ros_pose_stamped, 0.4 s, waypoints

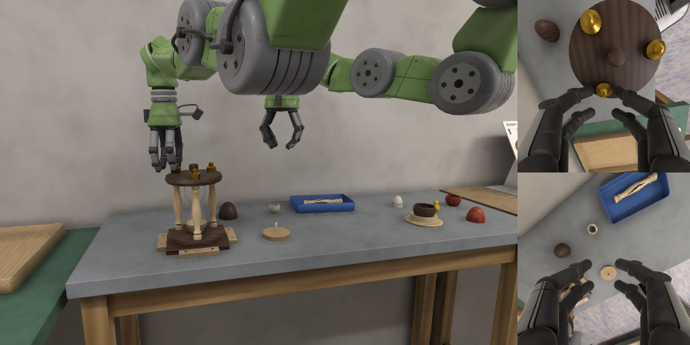R 592 -175 227, 0 1 -100, -82 -58 0, 32, tips 19 -24 146, 18 24 146, -18 24 146, -18 -23 146. L 659 133 192, 0 0 -100, -81 59 0, 28, tips 19 22 147, 18 -22 146, -18 -21 146, -18 20 146. Base. Camera -131 440 334, 79 -58 -20, -60 -80 -1
right_pose: {position: {x: 0.5922, y: -0.1745, z: 0.2272}, orientation: {x: -0.888, y: 0.460, z: 0.002, w: 0.003}}
right_gripper: {position: 0.0322}
right_thumb: {thumb_x: 0.0185, thumb_y: -0.0239, thumb_z: 0.1463}
right_index: {index_x: 0.0184, index_y: 0.0243, index_z: 0.1460}
right_middle: {middle_x: -0.0184, middle_y: 0.0235, middle_z: 0.1464}
right_ring: {ring_x: -0.0184, ring_y: -0.0234, ring_z: 0.1463}
left_pose: {position: {x: 0.6589, y: 0.1330, z: 0.1915}, orientation: {x: -0.453, y: 0.891, z: 0.001, w: 0.001}}
left_gripper: {position: 0.0278}
left_thumb: {thumb_x: 0.0189, thumb_y: 0.0217, thumb_z: 0.1466}
left_index: {index_x: 0.0184, index_y: -0.0221, index_z: 0.1464}
left_middle: {middle_x: -0.0184, middle_y: -0.0205, middle_z: 0.1463}
left_ring: {ring_x: -0.0184, ring_y: 0.0204, ring_z: 0.1461}
base: {forward: 0.0000, left: 0.0000, turn_left: 0.000}

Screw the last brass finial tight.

right_pose: {position: {x: 0.5923, y: -0.1747, z: 0.2272}, orientation: {x: -0.888, y: 0.460, z: 0.002, w: 0.003}}
right_gripper: {position: 0.0323}
right_thumb: {thumb_x: 0.0185, thumb_y: -0.0246, thumb_z: 0.1464}
right_index: {index_x: 0.0184, index_y: 0.0242, index_z: 0.1460}
right_middle: {middle_x: -0.0184, middle_y: 0.0230, middle_z: 0.1463}
right_ring: {ring_x: -0.0184, ring_y: -0.0235, ring_z: 0.1462}
left_pose: {position: {x: 0.6461, y: 0.1357, z: 0.1879}, orientation: {x: -0.763, y: 0.646, z: 0.001, w: 0.002}}
left_gripper: {position: 0.0141}
left_thumb: {thumb_x: 0.0179, thumb_y: 0.0167, thumb_z: 0.1467}
left_index: {index_x: 0.0184, index_y: -0.0146, index_z: 0.1463}
left_middle: {middle_x: -0.0184, middle_y: -0.0168, middle_z: 0.1463}
left_ring: {ring_x: -0.0184, ring_y: 0.0165, ring_z: 0.1464}
base: {forward: -0.0001, left: 0.0000, turn_left: 0.000}
